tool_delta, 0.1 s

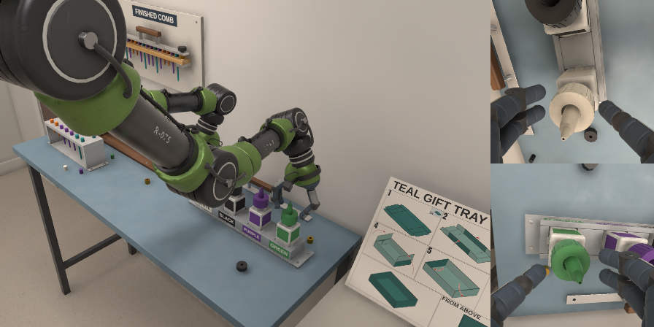R 141 654 894, -16 98 9, -85 -18 50, 53, tips 0 -35 145, 12 35 146, -12 35 147. L -85 670 1092, 15 98 10, -82 18 -54, 53, tips 0 36 145, 12 -35 147, -12 -35 147. Base. Camera 804, 1 50 86, 100 -3 0

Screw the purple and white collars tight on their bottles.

R499515469499507461501t500500500i500500500m500501500 L500500499499486423501t500500500i500499500m500500500 B500500500
